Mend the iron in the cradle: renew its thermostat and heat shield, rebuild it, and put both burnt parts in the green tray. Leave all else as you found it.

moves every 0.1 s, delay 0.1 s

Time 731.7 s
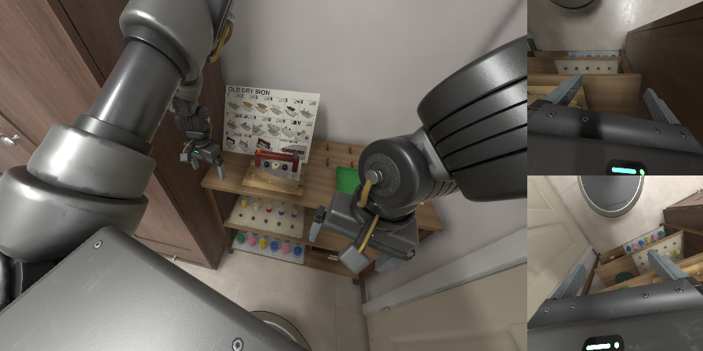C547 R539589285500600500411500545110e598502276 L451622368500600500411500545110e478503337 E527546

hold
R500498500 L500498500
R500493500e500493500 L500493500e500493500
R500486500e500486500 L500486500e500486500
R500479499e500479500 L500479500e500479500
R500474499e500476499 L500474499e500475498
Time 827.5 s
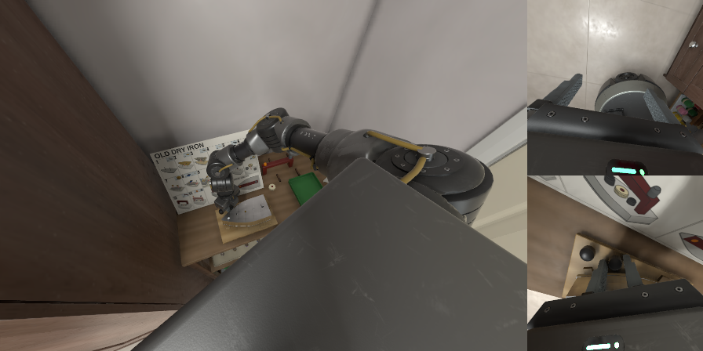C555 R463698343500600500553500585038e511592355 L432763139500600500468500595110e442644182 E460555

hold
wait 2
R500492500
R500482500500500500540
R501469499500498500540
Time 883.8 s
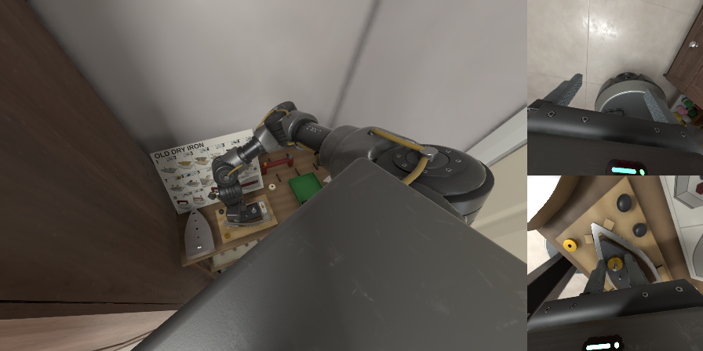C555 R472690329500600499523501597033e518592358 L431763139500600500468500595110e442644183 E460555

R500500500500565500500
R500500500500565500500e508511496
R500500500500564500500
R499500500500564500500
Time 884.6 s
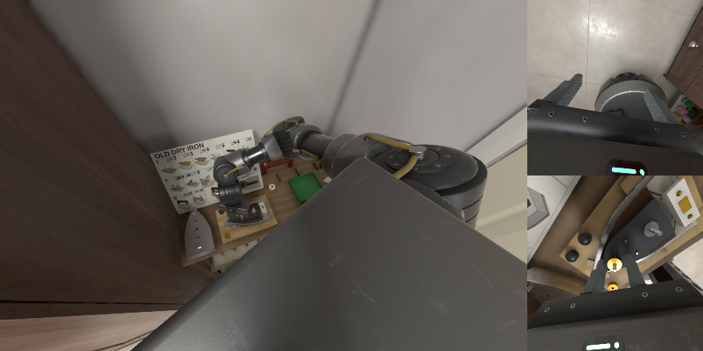C555 R472691329500600500592500461033e523600355 L432763139500600500468500595110e442644182 E460555

R499499500500565500500e497497501
R500501499499564500500e500501499
R500500500499564500500e498497501
R501500500500564500500
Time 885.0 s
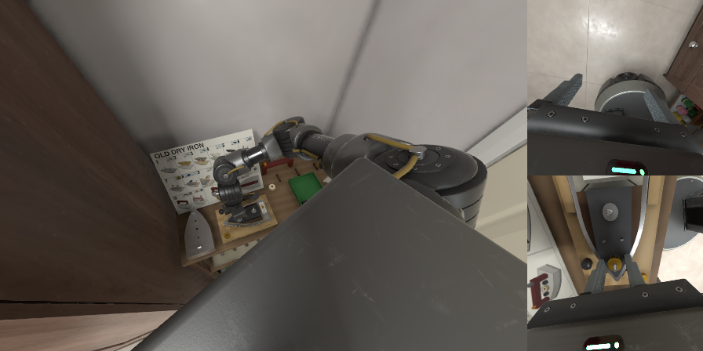C555 R472691329500600500528500404033e523599355 L432763139500600500468500595110e442644182 E460555

R500499501500564500500e499498501
R500500500500564500500
R500500500500561500500e501503498
R500501499499541500500
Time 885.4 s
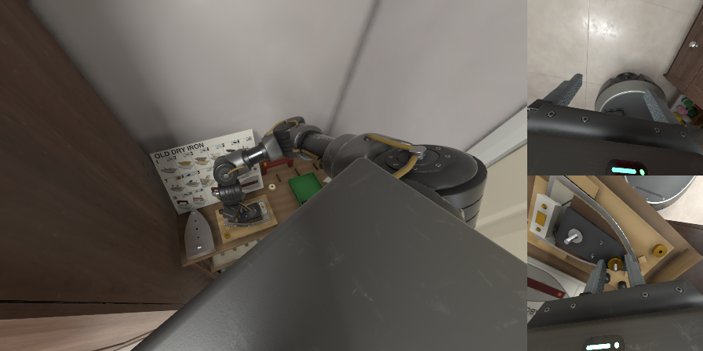C555 R472690329500600500445500417033e523600355 L431763139500600500468500595110e442644182 E460555

R500500500
hold
hold
R500500500500475500485
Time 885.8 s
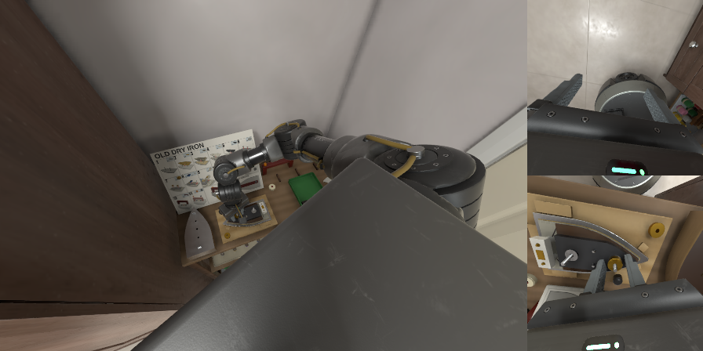C555 R472691329500600500426500433033e524601354 L431763139500600500468500595110e442644182 E460555

R500500500501451500500
R500499500501437500500
R500499500500436500500e491485506
R500499500500436500500
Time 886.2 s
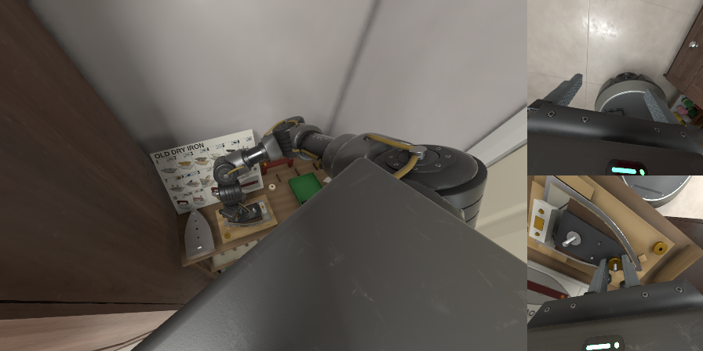C555 R472691329500600500479500402024e522597356 L431763139500600500468500595110e442644182 E460555

R500499500500435500494
R500499500500436500500
R500499500500435500500e488485504
R500499499501435500500
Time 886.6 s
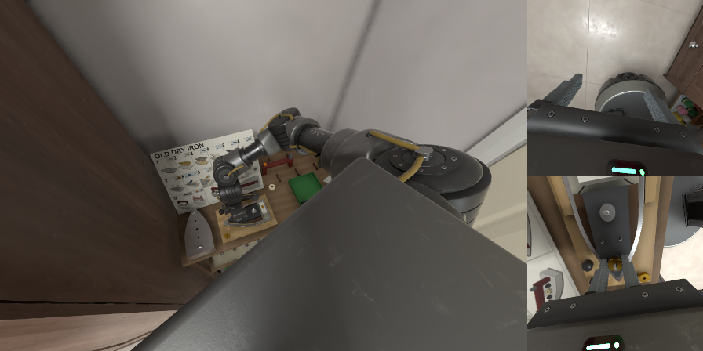C555 R472691330500600500562500421024e518592358 L431763139500600500468500595110e442644182 E460555

R500499499501436500500
R500499499500435500500e487484502
R500499499500436500500
R501499499500436500500
